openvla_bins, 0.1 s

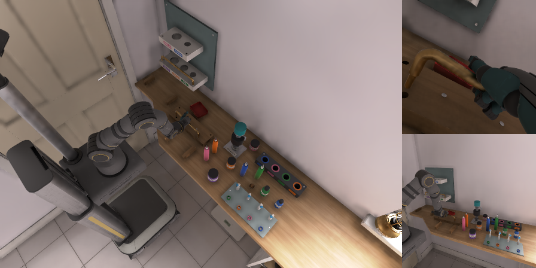R -91 -63 1414, -6 13 99, 79 -60 13, 0, tips 49 83 66, 19 40 49, 4 39 49. Base. Camera 1223, 1 -52 -86

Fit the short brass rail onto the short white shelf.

128 128 127 128 128 128 1 128 128 128 128 128 128 128 128 127 128 128 128
